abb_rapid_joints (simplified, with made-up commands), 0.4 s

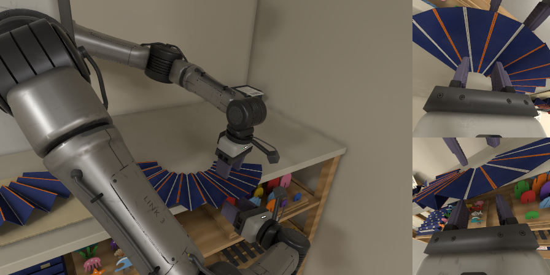R joints 21 42 -45 75 143 -77 84, 432 -210 809, -12 99 0, 96 12 -26, 55. L joints 75 -9 -96 72 78 -92 10, 451 -142 888, -5 17 -98, -95 -30 0, 46. Torso joints 429. Base. Camera 19 -650 1315, 50 73 -46, 84 -54 7
T_ROB_R: MoveAbsJ [21.4,41.8,-44.6,75.4,143.0,-76.8,84.0], v10, fine, tool0;
T_ROB_R: g_MoveTo 55.1;
T_ROB_L: MoveAbsJ [74.8,-9.0,-95.8,72.5,78.3,-92.5,10.5], v10, fine, tool0;
T_ROB_L: g_MoveTo 45.6;
Set_torso [428.7];
Set_base [0.0,0.0,0.0];

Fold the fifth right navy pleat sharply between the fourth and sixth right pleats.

T_ROB_R: MoveAbsJ [20.5,43.7,-44.2,78.7,144.1,-74.7,87.3], v40, fine, tool0;
T_ROB_R: g_MoveTo 52.1;
T_ROB_L: MoveAbsJ [73.9,-9.9,-97.8,70.7,77.8,-90.3,9.0], v50, fine, tool0;
